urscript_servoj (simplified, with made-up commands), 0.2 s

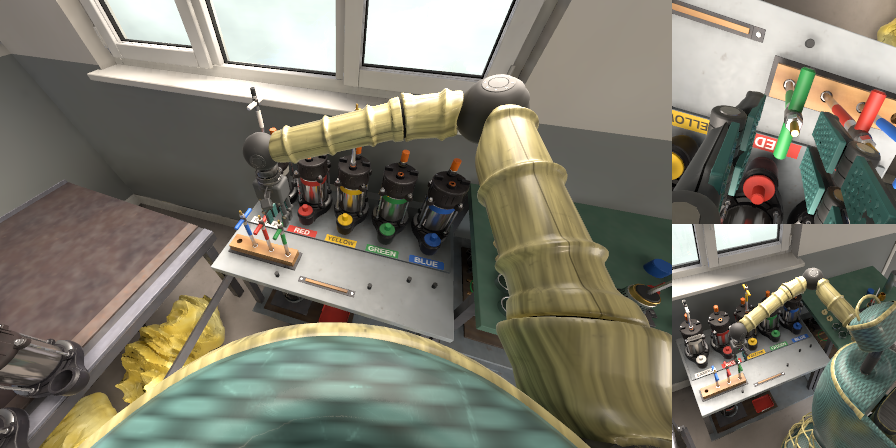R joints 101 9 75 101 -82 -75 -76, 621 192 260, -1 -1 -100, 26 97 -1, 40. Torso joints 659. Base. Camera 127 2 823, 64 2 -77, 3 -100 0
servoj([1.7576, 0.1606, 1.3014, 1.7659, -1.4255, -1.3099, -1.3208])
rq_move(164)
set_torso([0.659])
set_base([0.000, 0.000, 0.0000])

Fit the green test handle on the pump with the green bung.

servoj([1.7314, 0.1424, 1.2896, 1.7438, -1.4479, -1.2977, -1.3155])
set_torso([0.657])
set_base([0.000, 0.000, 0.0001])
